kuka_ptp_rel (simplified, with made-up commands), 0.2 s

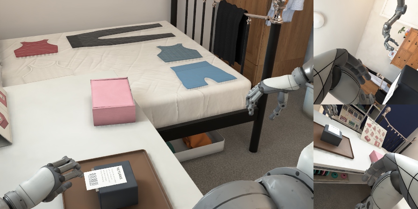R joints 43 70 -46 118 80 -42 -3, 625 -228 974, 12 17 -98, 56 80 21, 50, tips 13 18 134, 25 84 136, 6 83 135, -11 85 131. L joints 11 46 8 79 137 -74 -105, 600 385 914, 57 -67 -48, 5 61 -79, 30, tips 15 -27 135, 25 -74 135, 6 -74 135, -11 -74 131. Torso joints 734. Base. Camera -156 447 1578, 80 -32 -51, -37 -93 1

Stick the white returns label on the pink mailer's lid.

R: GRIP(49.3)
L: PTP_REL {A1 3.98, A2 -2.26, A3 -1.13, A4 -6.29, A5 -2.06, A6 -2.32, A7 -2.17}
L: GRIP(30.6)
